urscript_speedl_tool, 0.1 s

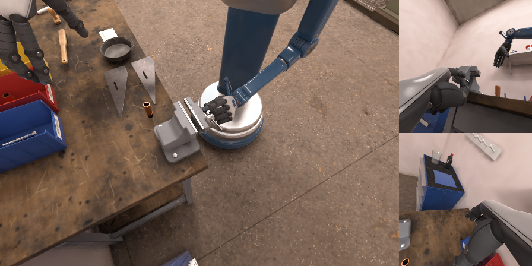R -320 320 391, 0 100 0, -29 0 -96, 136, tips 21 -15 175, 30 148 177, 6 149 178, -18 150 173, -40 147 146. L 10 730 496, -91 9 -40, -20 77 61, 0, tips 47 -111 134, 45 -167 167, 8 -57 91, -14 -53 83, -31 -53 77. Camera 1581, 1 88 48, 100 -1 0

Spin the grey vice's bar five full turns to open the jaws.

speedl(in_tool([-0.001, 0.003, 0.002, 0.00, 0.00, 0.00]), a=5) # right
rq_move(0) # right
set_thumb([0.000, 0.000, 0.000]) # right
set_index([0.000, 0.000, 0.000]) # right
set_middle([0.000, 0.000, 0.000]) # right
set_ring([0.000, 0.000, 0.000]) # right
set_little([0.000, 0.000, 0.000]) # right
speedl(in_tool([-0.226, -0.147, -0.027, 0.00, 0.00, 0.00]), a=5) # left
rq_move(255) # left
set_thumb([0.000, 0.000, 0.000]) # left
set_index([0.009, 0.026, 0.007]) # left
set_middle([0.000, 0.000, 0.000]) # left
set_ring([0.000, 0.000, 0.000]) # left
set_little([0.000, 0.000, 0.000]) # left
